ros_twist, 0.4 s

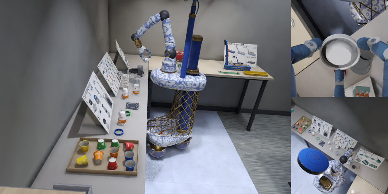R 285 -110 201, -46 -22 -86, 82 25 -51, 65, tips 0 -39 147, 35 20 146, -36 21 146. Base. Camera 288 1999 877, -1 -89 -46, -100 -2 7

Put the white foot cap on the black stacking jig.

twist: {linear: {x: -0.021, y: 0.226, z: 0.009}, angular: {x: 0.11, y: 0.13, z: 1.05}}
gripper: {position: 0.050}
thumb: {thumb_x: 0.000, thumb_y: 0.000, thumb_z: 0.000}
index: {index_x: 0.000, index_y: 0.000, index_z: 0.000}
middle: {middle_x: 0.000, middle_y: 0.000, middle_z: 0.000}
cmd_vel: {linear: {x: 0.000, y: 0.000}, angular: {z: 0.000}}
